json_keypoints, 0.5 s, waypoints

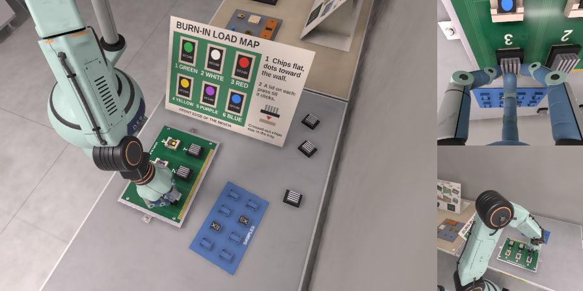R 328 -268 50, 27 3 -96, 58 79 19, 19, tips 0 -20 147, 21 11 148, 8 -4 131. Camera 548 -448 790, -18 44 -88, 95 31 -4
{"arm": {"points": [295.1, -271.3, 165.4, 316.6, -283.5, 46.4, 339.3, -252.6, 53.7], "thumb": [0.0, -20.5, 146.5], "index": [20.6, 10.9, 147.7], "middle": [7.6, -4.5, 130.6]}}

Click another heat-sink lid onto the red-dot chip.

{"arm": {"points": [294.8, -271.2, 156.6, 316.7, -282.6, 37.7, 338.3, -253.2, 44.7], "thumb": [0.0, -20.4, 146.6], "index": [16.3, 10.5, 146.4], "middle": [7.7, -4.6, 130.4]}}
